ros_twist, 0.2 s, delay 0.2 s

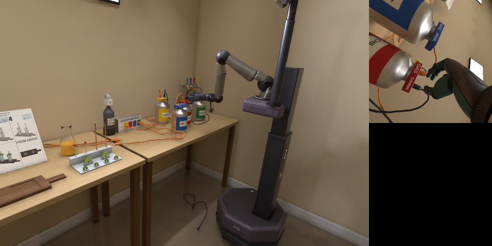R 628 100 1039, 96 -24 -11, 25 97 6, 22, tips 15 29 124, 24 65 125, 6 66 125, -10 41 62, -22 40 57. Base. Camera -448 1542 1390, 58 -75 -30, -77 -63 7

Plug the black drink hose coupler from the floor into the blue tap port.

twist: {linear: {x: -0.164, y: 0.206, z: -0.048}, angular: {x: 0.05, y: 0.39, z: 0.64}}
gripper: {position: 0.022}
thumb: {thumb_x: 0.000, thumb_y: 0.000, thumb_z: 0.000}
index: {index_x: 0.000, index_y: 0.000, index_z: 0.000}
middle: {middle_x: 0.000, middle_y: 0.000, middle_z: 0.000}
ring: {ring_x: 0.000, ring_y: 0.001, ring_z: 0.006}
little: {little_x: 0.000, little_y: 0.000, little_z: 0.000}
cmd_vel: {linear: {x: 0.000, y: 0.000}, angular: {z: 0.00}}
